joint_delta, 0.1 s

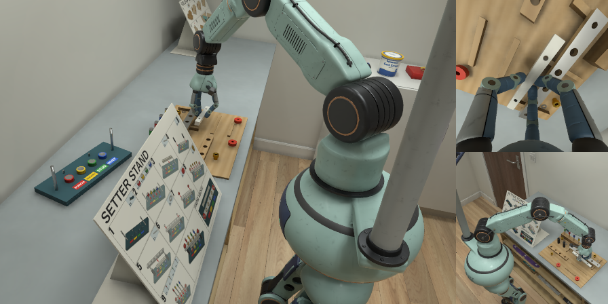R joints 46 57 73 9 52 -52, 420 -425 57, 0 10 -99, 100 0 0, 14, tips 0 -20 146, 8 8 145, -11 8 144. Torso joints 317. Base. Camera 172 728 688, 10 -83 -56, -98 -18 10

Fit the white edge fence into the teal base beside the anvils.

R489463513491520529486t500507497i497495498m503497498 B500500500
